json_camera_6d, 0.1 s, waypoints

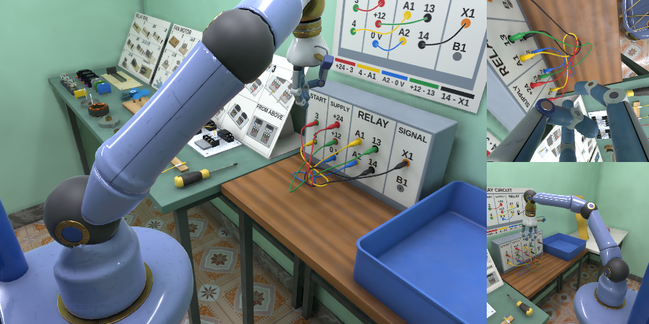R 152 -145 872, 14 81 57, -97 -2 26, 28, tips 0 28 102, 17 9 147, -17 10 147. Base. Camera 582, -2 -86 -50
{"arm": {"position": [0.152, -0.145, 0.872], "rotation": [-0.218, 0.581, -0.784, -0.966, -0.016, 0.257], "gripper": 0.028, "thumb": [0.000, 0.028, 0.102], "index": [0.017, 0.009, 0.147], "middle": [-0.017, 0.010, 0.147]}, "base": [0.000, 0.000, 0.000]}

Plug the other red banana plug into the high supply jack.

{"arm": {"position": [0.131, -0.146, 0.843], "rotation": [-0.468, 0.504, -0.726, -0.880, -0.186, 0.438], "gripper": 0.028, "thumb": [0.000, 0.028, 0.102], "index": [0.016, 0.008, 0.145], "middle": [-0.017, 0.009, 0.146]}, "base": [0.000, 0.000, 0.000]}
